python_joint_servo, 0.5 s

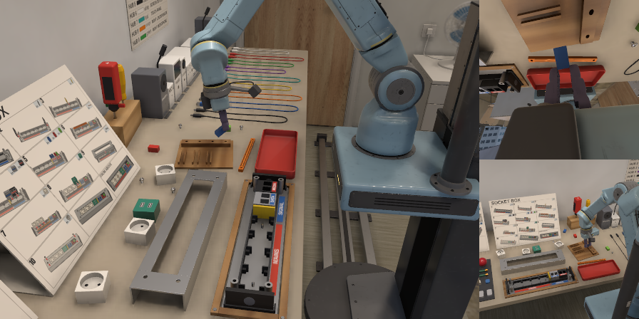R joints -2 32 14 113 -26 56 -3, 480 83 946, -18 -7 -98, 19 -98 3, 16. Torso joints 537. Base. Camera 331 1052 1405, 10 -86 -50, -99 -12 1
arm.servo_j([-0.026, 0.559, 0.241, 1.969, -0.459, 0.969, -0.052])
arm.gripper.move(0.016)
torso.move(0.537)
base.move(0.000, 0.000, 0.000)

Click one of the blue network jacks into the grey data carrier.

arm.servo_j([-0.188, 0.580, 0.196, 1.961, 0.029, 1.105, 0.523])
arm.gripper.move(0.000)
